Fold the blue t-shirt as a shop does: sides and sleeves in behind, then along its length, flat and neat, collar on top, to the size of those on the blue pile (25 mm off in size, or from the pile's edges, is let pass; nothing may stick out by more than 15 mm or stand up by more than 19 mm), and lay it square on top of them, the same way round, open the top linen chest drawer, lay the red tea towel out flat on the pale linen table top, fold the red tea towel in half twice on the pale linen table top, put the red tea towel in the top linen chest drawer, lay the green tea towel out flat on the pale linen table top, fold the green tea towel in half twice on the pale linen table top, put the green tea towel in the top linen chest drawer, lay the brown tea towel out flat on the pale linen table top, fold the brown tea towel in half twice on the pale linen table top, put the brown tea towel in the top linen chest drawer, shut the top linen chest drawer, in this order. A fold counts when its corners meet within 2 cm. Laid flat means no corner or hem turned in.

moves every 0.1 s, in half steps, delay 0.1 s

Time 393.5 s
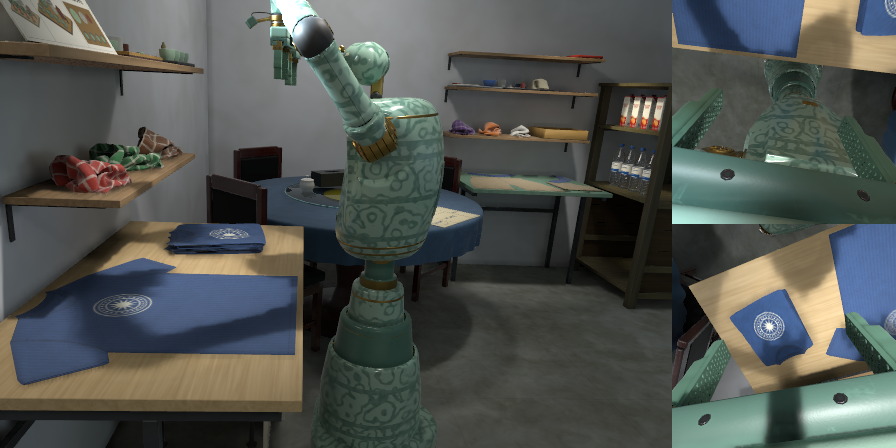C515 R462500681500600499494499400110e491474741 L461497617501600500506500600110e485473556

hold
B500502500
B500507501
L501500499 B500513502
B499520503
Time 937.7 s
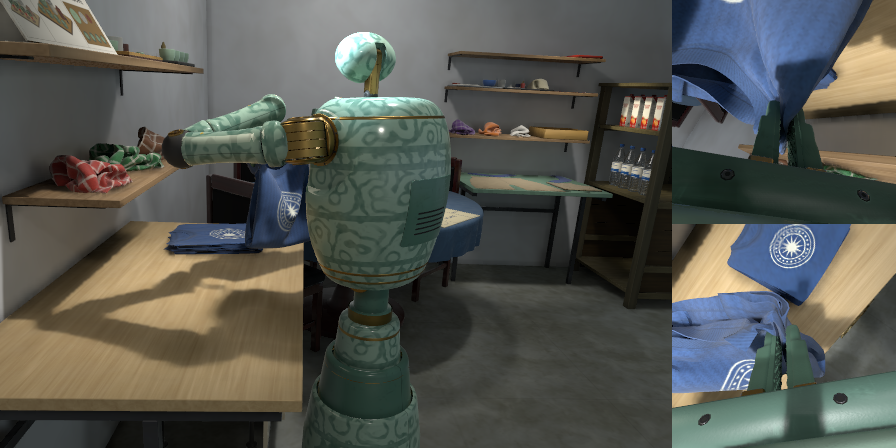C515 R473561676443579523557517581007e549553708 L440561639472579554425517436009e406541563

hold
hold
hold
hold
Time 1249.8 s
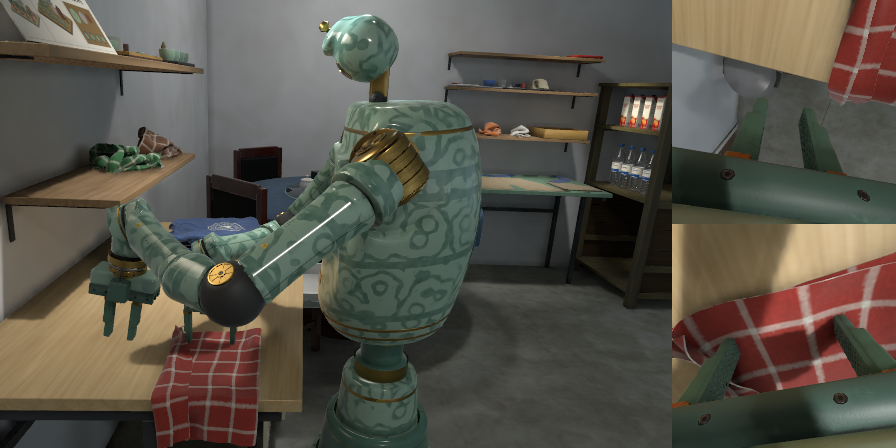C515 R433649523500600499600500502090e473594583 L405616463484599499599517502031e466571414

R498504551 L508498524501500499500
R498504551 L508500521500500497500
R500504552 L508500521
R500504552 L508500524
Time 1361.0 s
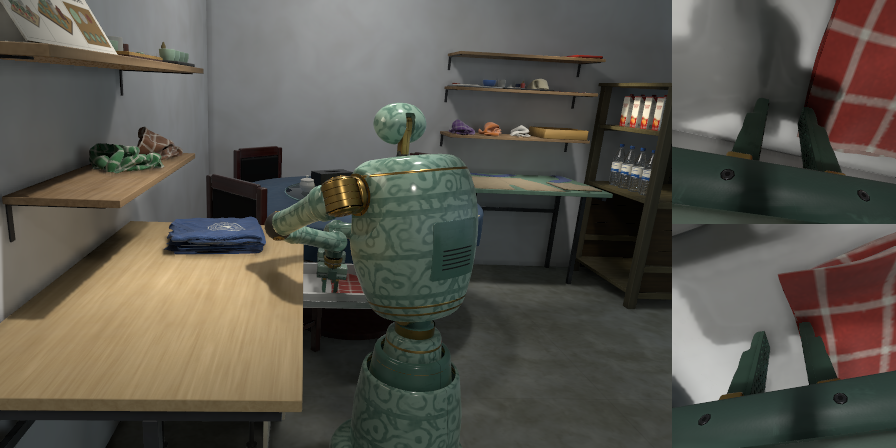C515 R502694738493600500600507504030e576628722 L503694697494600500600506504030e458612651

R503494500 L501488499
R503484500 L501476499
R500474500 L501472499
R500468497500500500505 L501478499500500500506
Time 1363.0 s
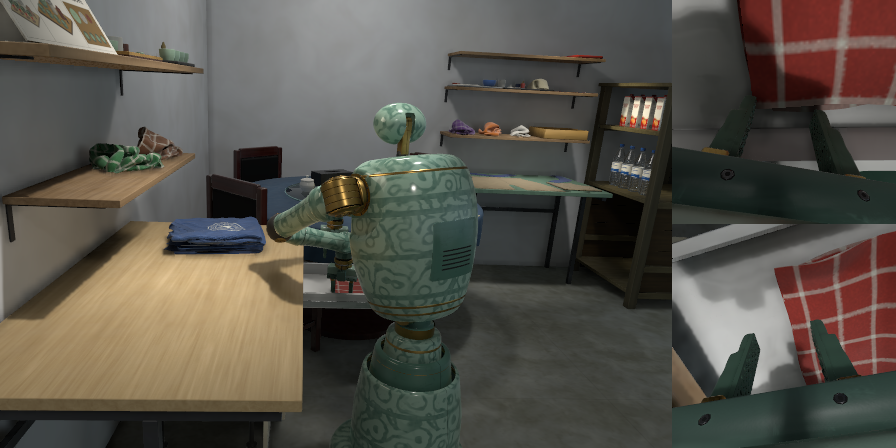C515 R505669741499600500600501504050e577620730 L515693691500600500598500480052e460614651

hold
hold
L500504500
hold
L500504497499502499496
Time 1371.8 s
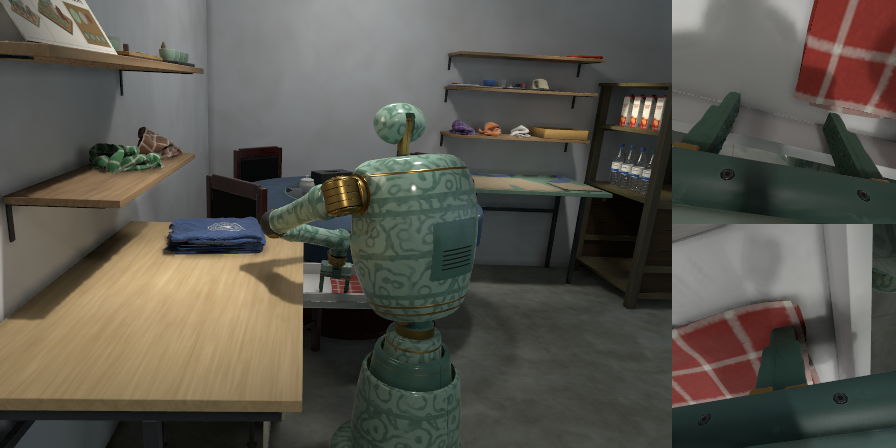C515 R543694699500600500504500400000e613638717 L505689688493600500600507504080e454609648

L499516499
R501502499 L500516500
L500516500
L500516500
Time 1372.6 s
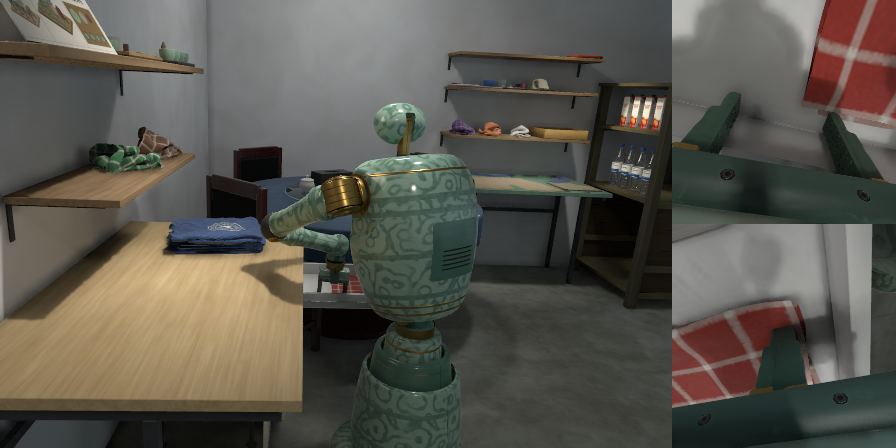C515 R543694699499600500504500400000e613638717 L505694688494600500600506504079e455612647

hold
R503504500
R506504500
R508504500
R510504498
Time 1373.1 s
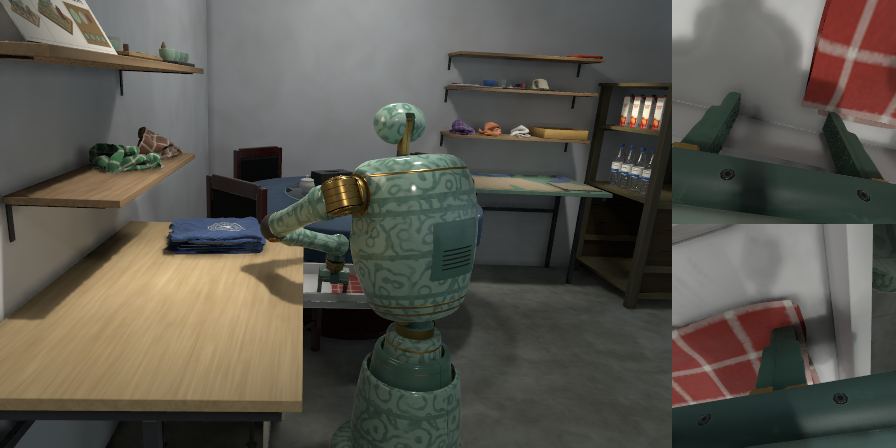C515 R543694699499600500504500400000e614638717 L505694688494600500600506504079e455612647

R510504498
R510504498 L499504499
R510504498
R510504498
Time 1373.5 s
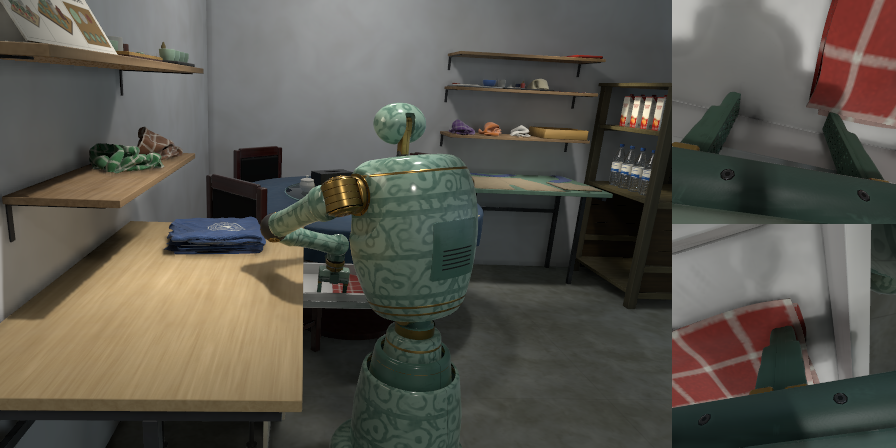C515 R545694699499600500504500400000e615638717 L505694688494600500600506504080e455612647

R508504500
R508504500
hold
R506504500
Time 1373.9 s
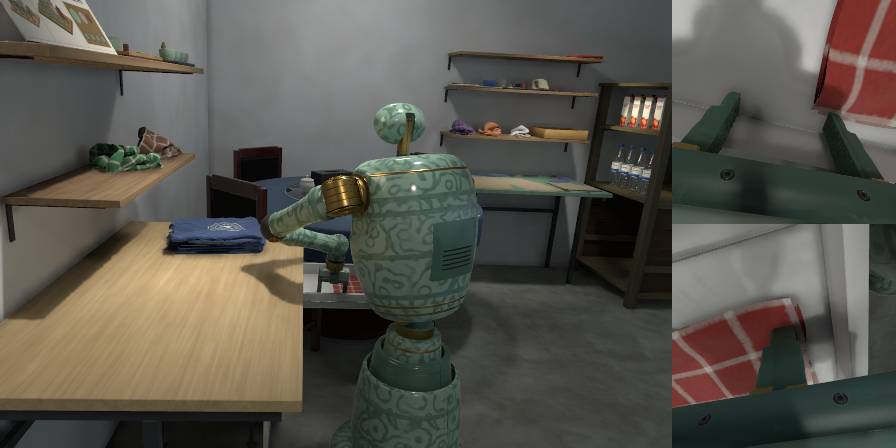C515 R546694699499600500504500400000e616638717 L505694688494600500600506504080e455612647

hold
hold
R503500500
R503494500
R501488501
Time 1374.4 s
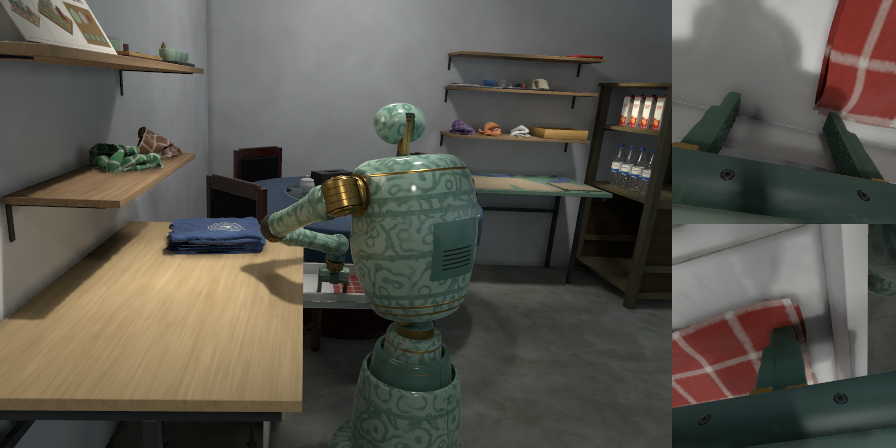C515 R546694699499600500504500400000e617638717 L505694688494600500600506504080e455612647

R501482501
R500480500
R500478503500498500510
R499476507500490500508
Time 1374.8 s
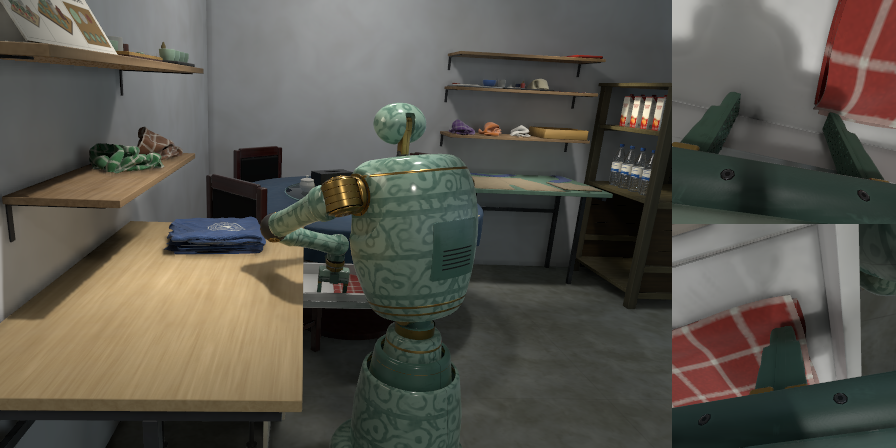C515 R546690699499600500504500400010e616637718 L505694688494600500600506504080e455612647

R495474514500478500500 L499502499
R487470526500472500506e486488517 L499492499
R481468537501472499512 L500480500
R474464547501472499500 L501470499
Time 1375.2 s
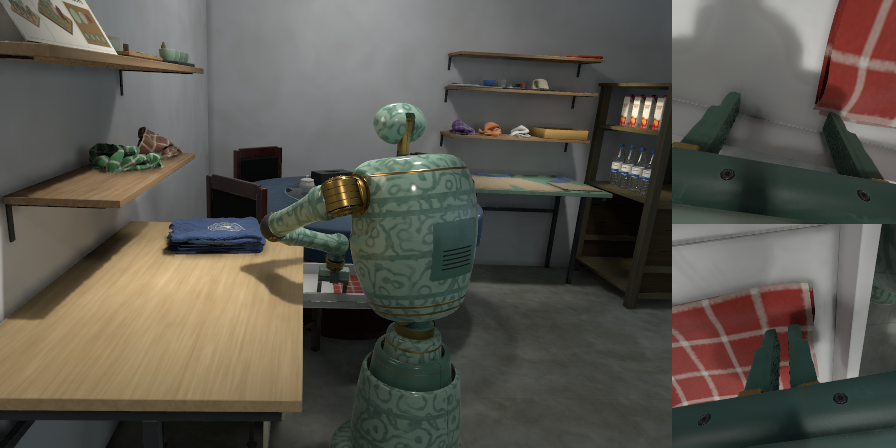C515 R544683705499600500522500403018e614634723 L505692688493600500600507504080e455611647

R470462557500472500506 L501468501500500500493
R466460567500472500500 L504470510500500494500
R462458575501472501506 L509470520500500492487
R457454580501472501500 L511470524500500489500
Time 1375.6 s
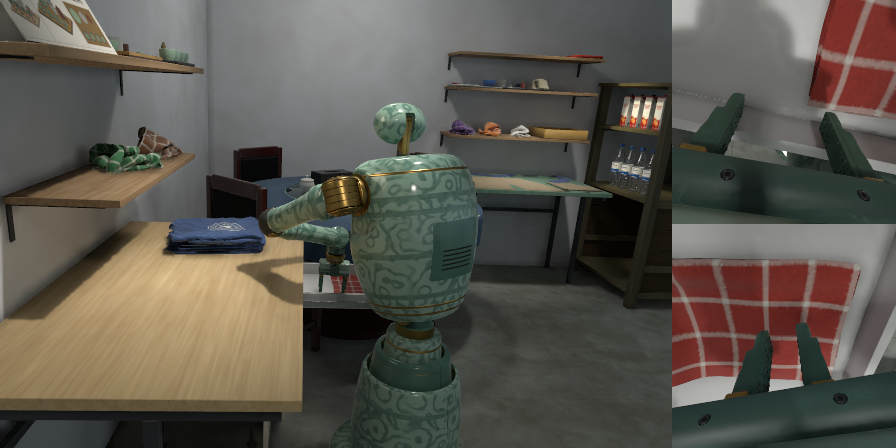C515 R537675718499600500542500409030e608628730 L505686690497600500600503504065e453608648

R460454580501472501500e461472526 L512470525500500489492
R473470552500482500500 L513470524501500487500
R492488517 L515470525501500487493
L513470524500500489500
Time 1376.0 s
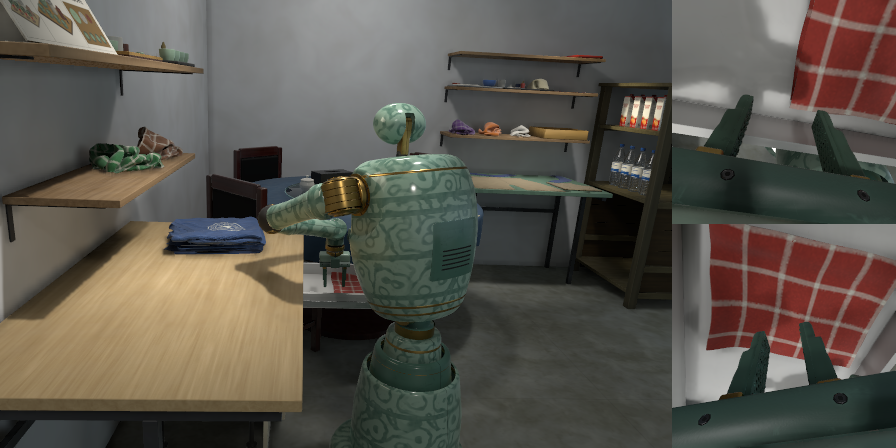C515 R531669730500600499554500416030e603624734 L508679696505600501600495504050e453605649

R501500499 L512470522500500489500
L507482515
hold
hold
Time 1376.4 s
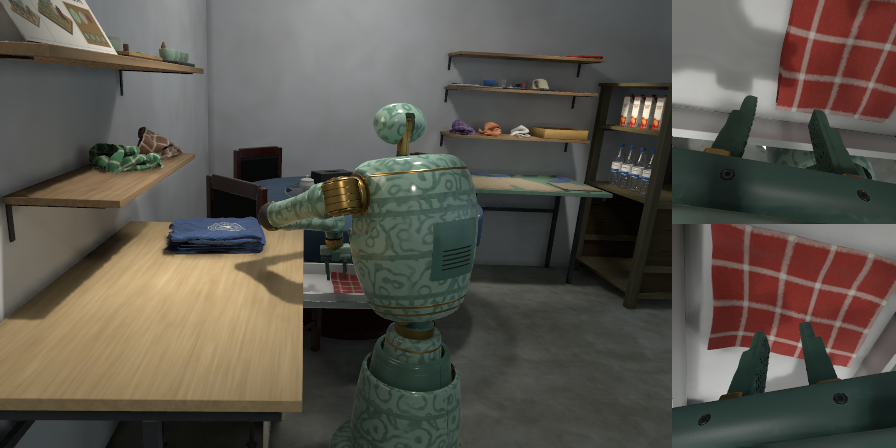C515 R531669729499600499553500415030e603624734 L510676699510599500599490504050e453604651

hold
hold
hold
L500500497
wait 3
R499508510506488506497 L516504504500500508494
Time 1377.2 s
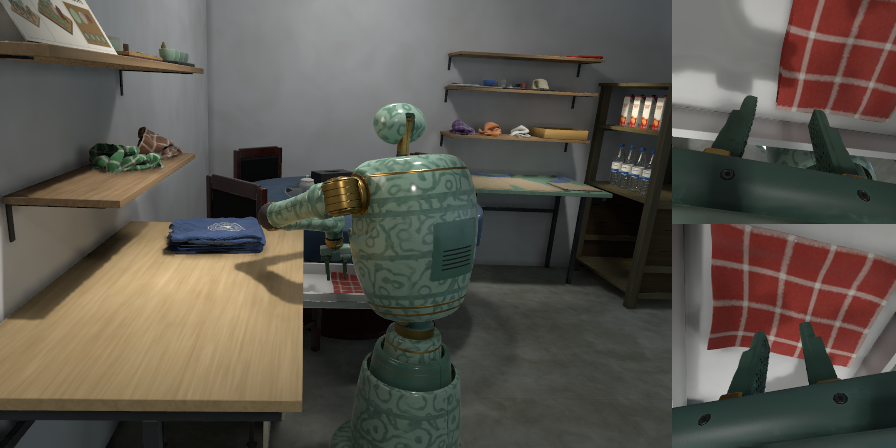C515 R531669729499600500553500415030e603624734 L509676699510599500599490504050e453604650

R498516520509474511500 L533508509499500516488
R499520524509468517496 L540510510499500518500
R499520521509470517493 L538508509501500520495
R498518520510470515500 L537508508501500520500
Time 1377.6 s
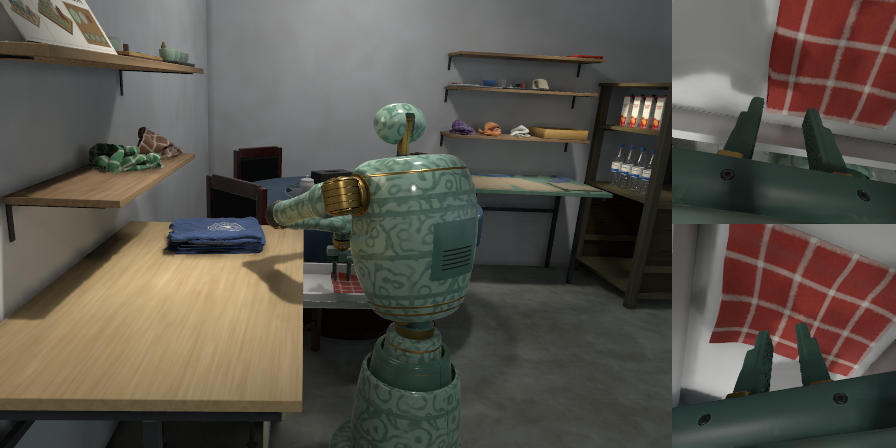C515 R531673733491600503567509426020e608627730 L516678701500600500600500504033e462603659

R498518520510468515496 L534510508501500520494
R499518518509468517500 L531510508501500520500
R499518518509470517497 L530510506501500520494
R498516514509468517500 L527510506499500518500
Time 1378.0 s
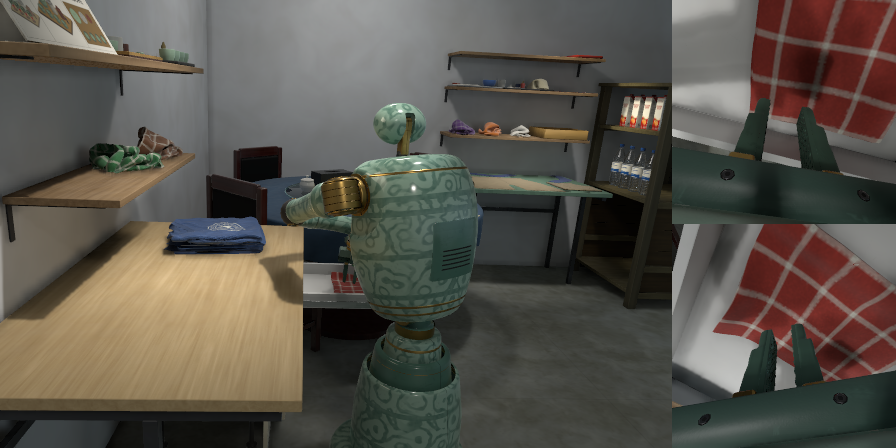C515 R530677737479598506581521445013e614629728 L523680703485599500599515504021e474603667

R498516514510468515497 L526510505499500518494
R496516513510468515500 L523510505499500518500
R497518511510470515500 L520510505501500520495
R497516509509470517500 L517510502501500520500
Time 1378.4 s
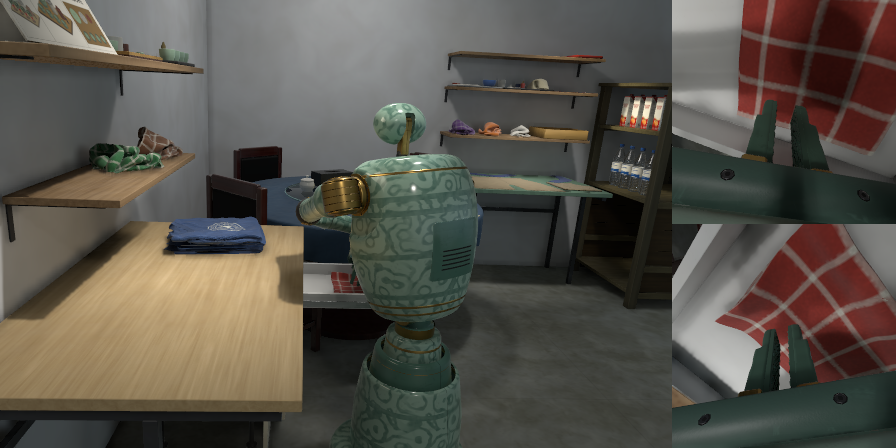C515 R529681740467594505588533466010e620629726 L528682704472596499596528504010e486603672

R497514506507468515496 L514510502501500520497e551518504
R497514506509468514500 L509510503499500518500e545530496
R497516503510470515495 L507510501499500518495e544532492
R499516501509472514500 L504512501499500518500e541526492
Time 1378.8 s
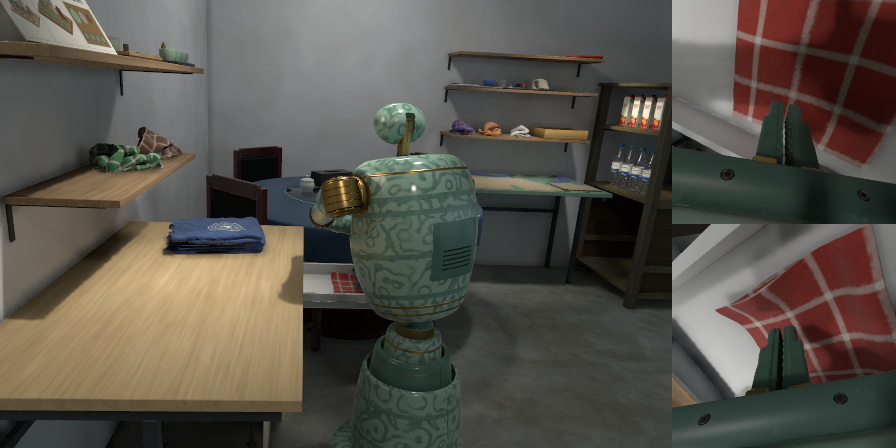C515 R529684742456590502589544489000e624629725 L530685705458591498591542504000e497608672

R499516501506476511500 L503514500500500514500e535524492
R499518499503486508500 L500516500500500508500e521522490
R500520497 L499518499e511522488
R500522497 L500520500e508524488
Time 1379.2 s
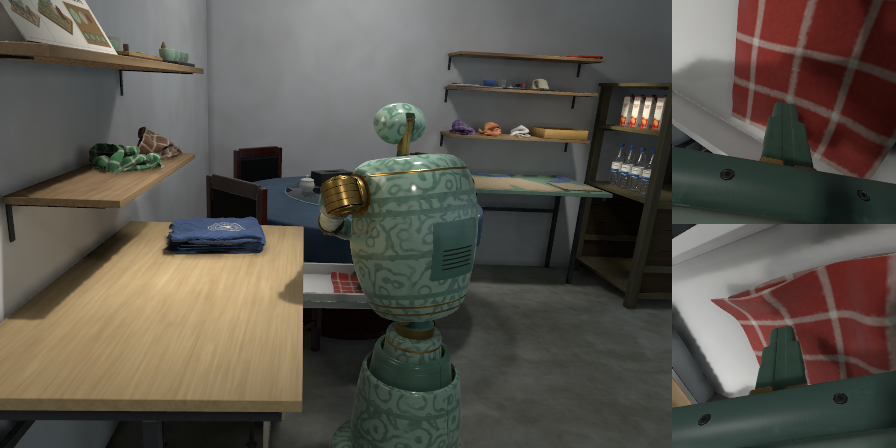C515 R528688742449586498586551503000e625630724 L531688705450587498587550504000e502613670

R500522500 L501522499e507524487
R500522500 L500522500e508522486
R500518500 L499520499e508520486
R501510499 L500514497
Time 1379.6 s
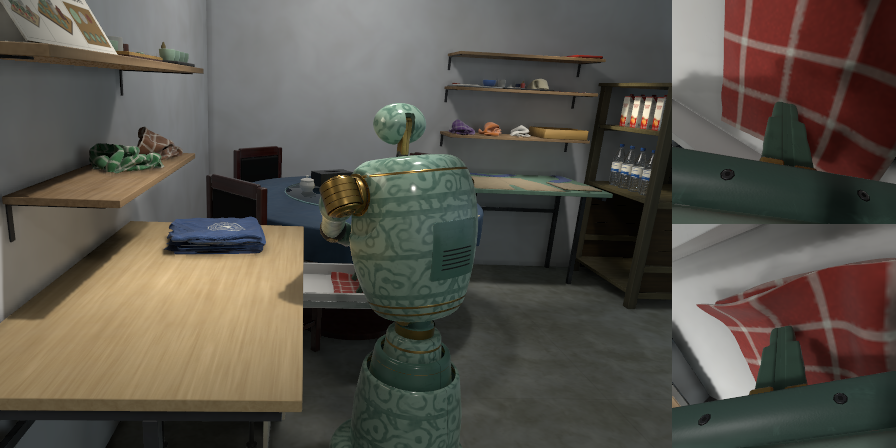C515 R528693742449586498586551503000e624631723 L531693705450587498587550504000e504618667

hold
R500502500
hold
L499506499
R496502499 L494504497
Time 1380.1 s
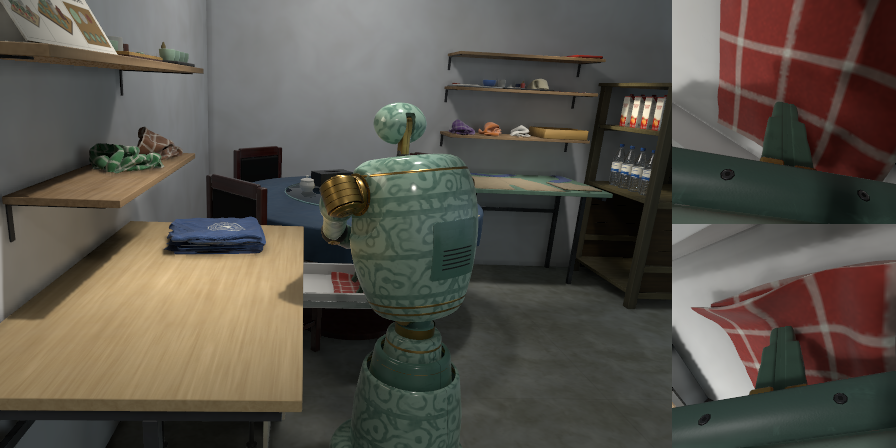C515 R528694742449586498586551503000e624631722 L531693705450587498586550503000e504618666

R487502499 L487504499
R473502499 L472504498500500500500
R460502498 L456504497
R453502497e455516496 L450504497
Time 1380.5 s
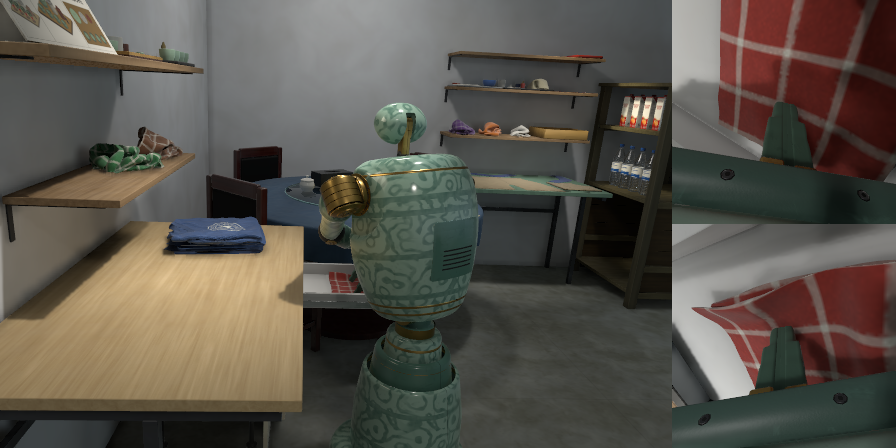C515 R523694742449586498586551503000e619633723 L526693705450587498587550503000e499618666

R452502498 L448504497
R455502498 L448504497
R455502498 L448504497
R453502497 L449504498
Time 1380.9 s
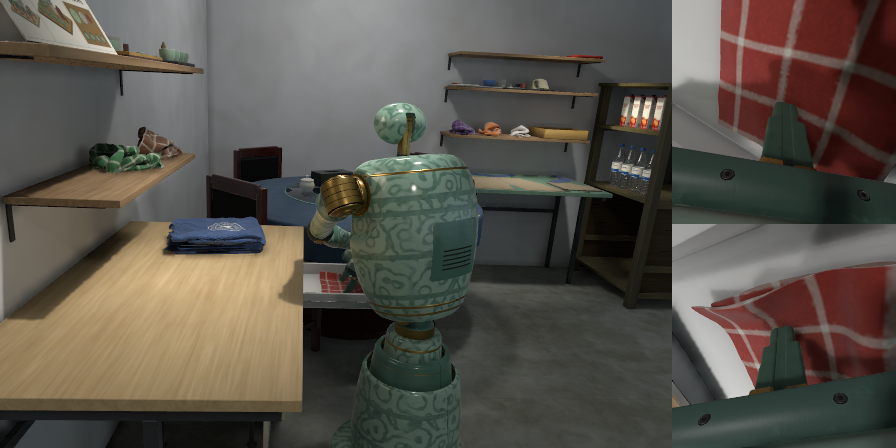C515 R514694741449586498586551503000e610635722 L516693704450587498587550503000e490617665

R452502498 L446504499
R452502498 L448506497
R452502498 L448506497
R453502497 L448506497
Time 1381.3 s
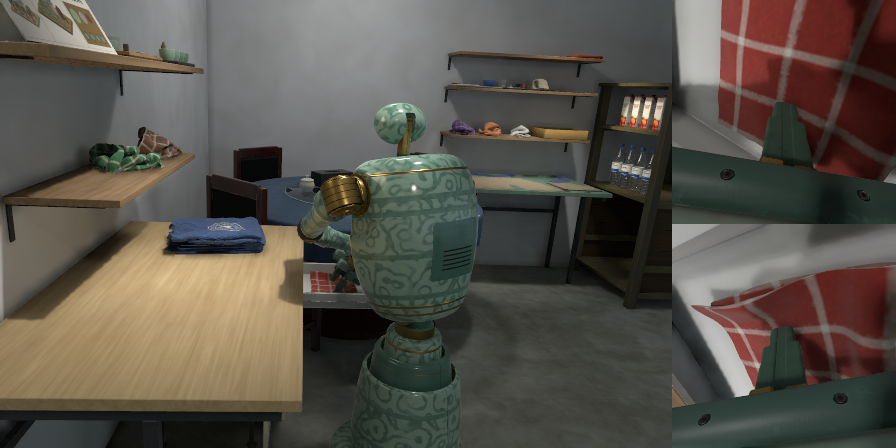C515 R504694741449586498586551503000e600635722 L506693704450587498587550503000e482616663

R453502497 L448506497
R453502497 L449506496
R453502500 L448506497
R452502498 L448506497
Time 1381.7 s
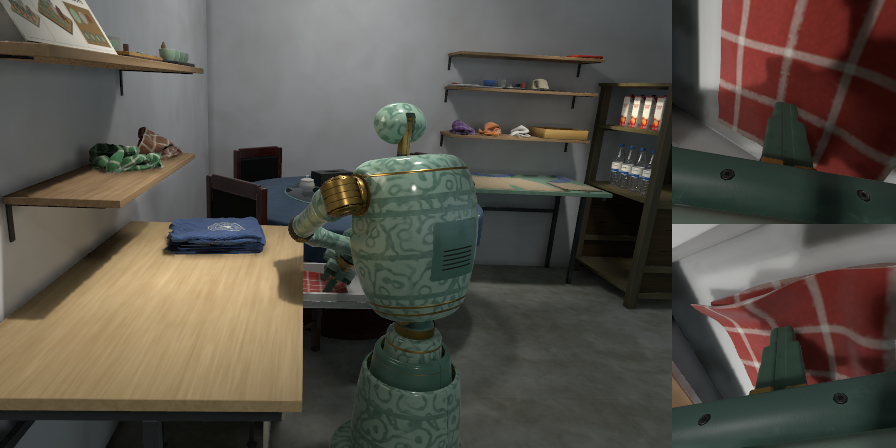C515 R494694740449586498586551503000e590634721 L496693704450587498587550503000e475615660

R452502498 L448506497
R455502498 L448506497
R458502498 L450506497
R473502499 L469506498
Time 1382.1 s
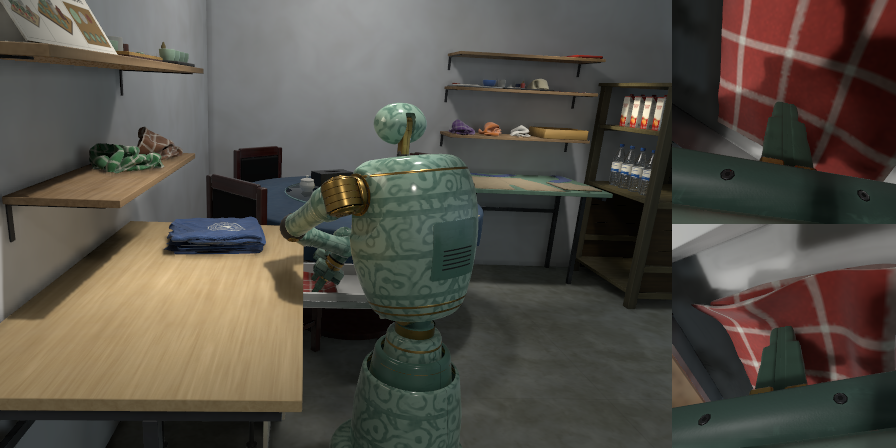C515 R485694740449586498586551503000e580632719 L486693703450587498587550503000e468614657

L486506498
hold
hold
R500500500
R503486500
